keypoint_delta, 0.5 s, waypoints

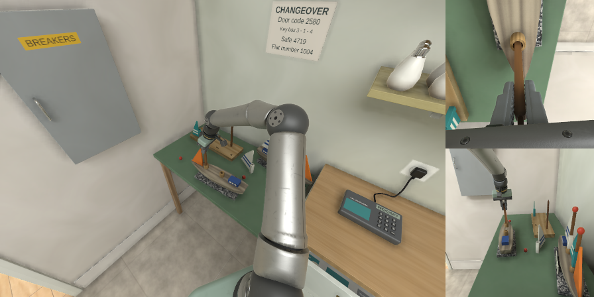R -95 597 667, -26 95 18, -56 1 -83, 12. Head -19 41. Camera 1608, 0 66 75, 100 0 0

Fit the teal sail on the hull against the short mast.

R500491500514500520486500480 E500500
